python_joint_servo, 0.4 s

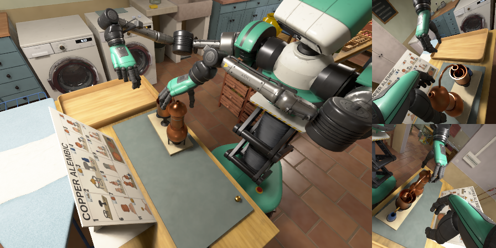R joints 83 58 -34 64 101 -110 -70, 541 -413 251, -1 2 -100, 17 99 2, 40, tips 15 20 124, 24 74 126, 7 74 125, -10 40 66, -22 39 60. L joints 115 1 -86 87 76 -66 46, 475 -215 239, -2 -1 -100, -70 71 0, 81, tips 15 1 125, 21 -94 126, 4 -95 126, -13 -95 122, -27 -96 107. Torso joints 156. Camera 818 180 694, -48 -49 -73, -75 66 5
right.servo_j([1.449, 1.012, -0.597, 1.112, 1.770, -1.917, -1.223])
right.gripper.move(0.040)
right.move_thumb(0.015, 0.020, 0.124)
right.move_index(0.024, 0.074, 0.126)
right.move_middle(0.007, 0.074, 0.125)
right.move_ring(-0.010, 0.040, 0.066)
right.move_little(-0.022, 0.039, 0.060)
left.servo_j([2.006, 0.017, -1.506, 1.512, 1.328, -1.160, 0.796])
left.gripper.move(0.081)
left.move_thumb(0.015, 0.001, 0.125)
left.move_index(0.021, -0.094, 0.126)
left.move_middle(0.004, -0.095, 0.126)
left.move_ring(-0.013, -0.095, 0.122)
left.move_little(-0.027, -0.096, 0.107)
torso.move(0.156)

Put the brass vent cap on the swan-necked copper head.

right.servo_j([1.449, 1.009, -0.598, 1.110, 1.768, -1.916, -1.223])
right.move_little(-0.021, 0.039, 0.060)
left.servo_j([2.052, 0.100, -1.430, 1.551, 1.417, -1.219, 0.710])
left.gripper.move(0.058)
left.move_thumb(0.015, -0.011, 0.125)
left.move_index(0.021, -0.083, 0.126)
left.move_middle(0.004, -0.082, 0.126)
left.move_ring(-0.013, -0.081, 0.122)
left.move_little(-0.027, -0.083, 0.109)
